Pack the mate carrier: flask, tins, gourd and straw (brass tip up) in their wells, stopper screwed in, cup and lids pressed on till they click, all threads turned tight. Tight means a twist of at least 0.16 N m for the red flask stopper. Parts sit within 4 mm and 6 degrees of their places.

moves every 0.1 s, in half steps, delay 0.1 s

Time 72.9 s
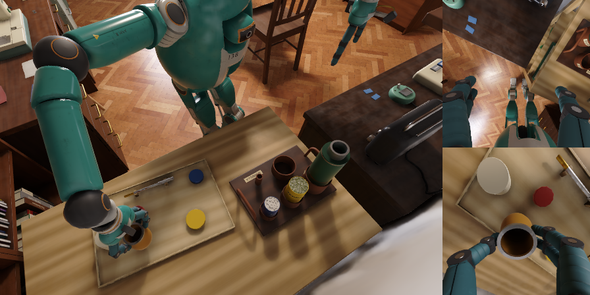C557 R434661285500600500540500592048t500467645i512531646m488533646e417572351 L595614415500600499439499420126t500575645i512426647m488426647e605570488

R510496507
R525492514
R546486524
R567480535
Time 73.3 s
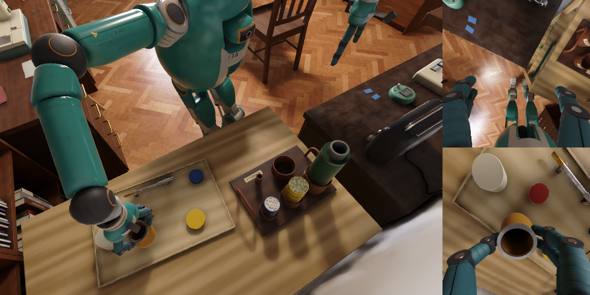C557 R440659288500600500540500592048t500467645i512531646m488532646e416570352 L595614415500600499439499420126t500575645i512426647m488426647e605570488

R585476545
R596474550
R600472552
R600472554
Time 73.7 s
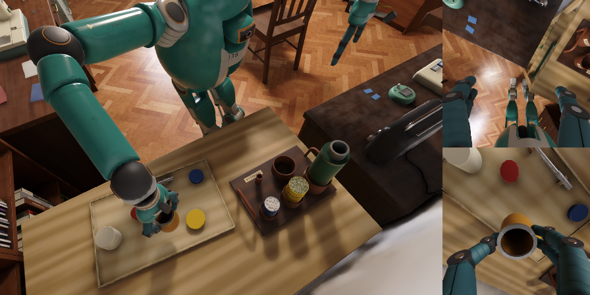C557 R458655297500600499540501592048t500467645i512531646m488532646e416568353 L595614415500600499439499420126t500575645i512426647m488426647e605570487

R600472554
R600472552
R600474552
R600476552
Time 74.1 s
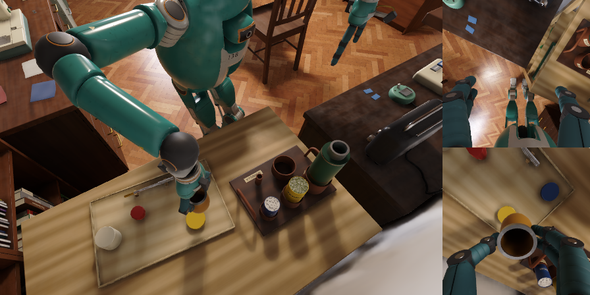C557 R483648310500600499540501592047t500468645i512531646m488532646e422571349 L595614415500600499439499420126t500575645i512426647m488426647e605570487

R600478552
R602484552e558522470
R602492554502500500500
R602500554
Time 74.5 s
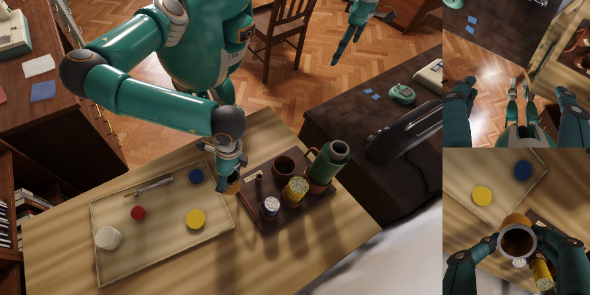C557 R503645320500600500540500592047t500468645i512531646m488532646e430575344 L595614415500600499439499420126t500575645i512426647m488426647e605570487

R600508552
R600512552
R602516552
R600518552e595526495
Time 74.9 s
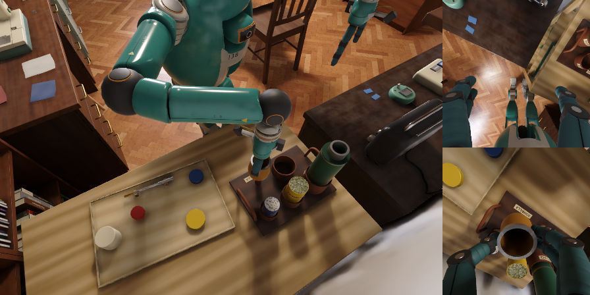C557 R528647333500600500540500592047t500468645i512531646m488532646e454585338 L595614415500600499439499420126t500575645i512426647m488426647e605570487

R591518547e586520501
R575514540e574518506
R552512528e552514506
R533504517
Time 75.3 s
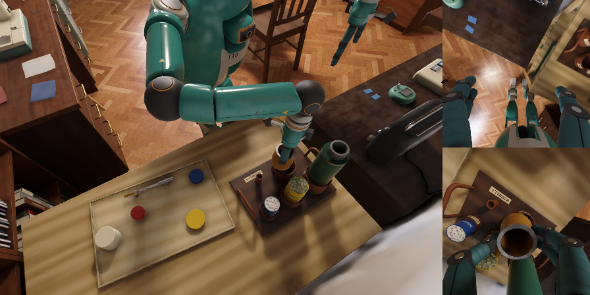C557 R544650341499600500540500592047t500468645i512531646m488532646e468588339 L595614415500600499439499420126t500575645i512426647m488426647e605570487

R513504509
R504500502
hold
hold
hold
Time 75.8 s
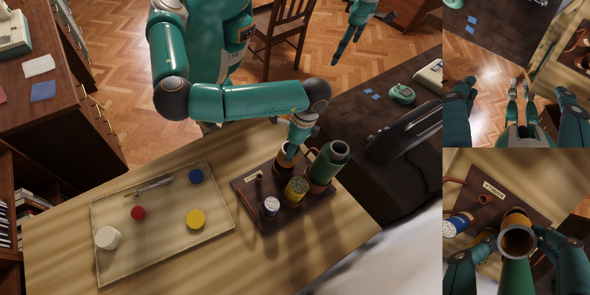C557 R547651343500600500540500592047t500468645i512531646m488532646e473589340 L595614415500600499439499420126t500575645i512426647m488426647e605570488

R500504498
R502512498500500498500
R502520498
R500524498
R500526498
